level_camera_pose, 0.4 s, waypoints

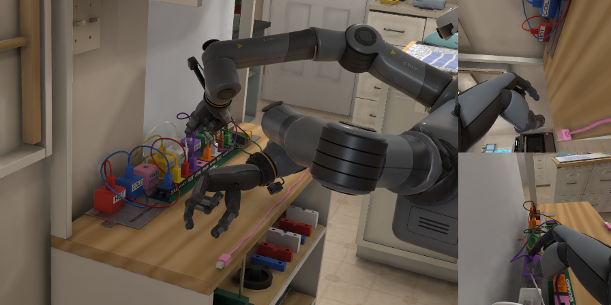R -43 527 1592, -58 78 25, 59 20 78, 3, tips 16 33 123, 25 59 125, 6 45 63, -14 43 57. L 0 546 1106, -28 65 -71, 96 23 -17, 18, tips 17 -22 123, 26 -70 125, 6 -44 75, -13 -40 66. Base. Camera 607, 3 34 94, 100 -8 0
R489632648442578525559520578003t500500500i500500500m500500500r500500500 L500636527472565429596523483018t500500500i500500500m500500500r500500500 B500500500

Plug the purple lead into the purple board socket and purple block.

R489634648442578525561521576000t503514496i499485495r500499501 Lt500501500
